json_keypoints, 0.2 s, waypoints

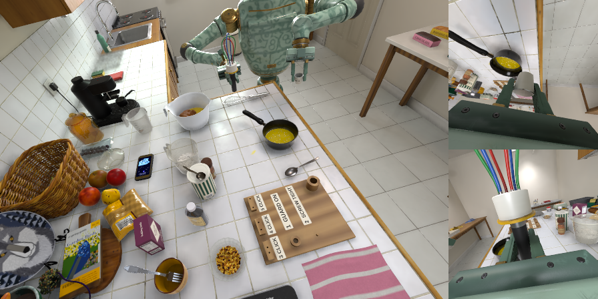R 658 -239 228, 97 23 -2, 23 -97 0, 23. L 689 45 213, 60 -10 -79, 16 99 0, 36. Base. Camera 1511 -198 736, -65 -12 -75, -1 99 -16
{"right": {"points": [541.6, -266.7, 229.9, 653.6, -218.7, 227.7, 663.3, -260.1, 227.8]}, "left": {"points": [616.9, 57.1, 308.3, 693.3, 73.0, 212.9, 684.1, 17.3, 213.0]}, "base": [0.0, 0.0, 0.000]}

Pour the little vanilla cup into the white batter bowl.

{"right": {"points": [529.6, -277.0, 234.7, 645.3, -243.7, 233.7, 649.2, -263.3, 233.9]}, "left": {"points": [606.7, 64.8, 320.7, 684.8, 81.6, 227.4, 677.3, 30.1, 226.4]}, "base": [-0.7, -32.2, 0.088]}
